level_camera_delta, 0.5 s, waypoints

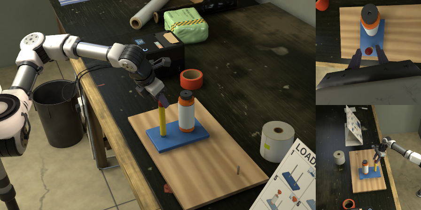R -36 803 1165, 34 90 26, 60 1 -80, 42. Camera 995, -3 57 82, 100 6 0

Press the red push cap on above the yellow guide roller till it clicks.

R495478496500500500533
